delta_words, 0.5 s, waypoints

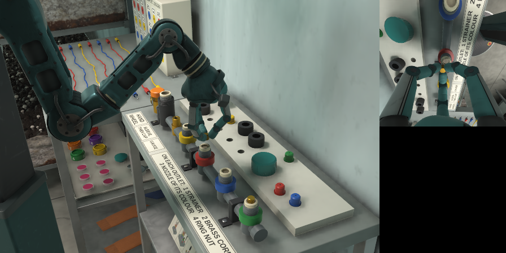R 12 492 854, 1 100 0, -100 1 9, 9, tips 0 -13 151, 11 6 151, -11 7 151. Base. Camera 1468, -2 48 87, 100 5 0

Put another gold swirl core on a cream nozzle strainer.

R left 4 down 3 near 9 tipaway 0 close 9t500508496i490494494m510494495 B500500500
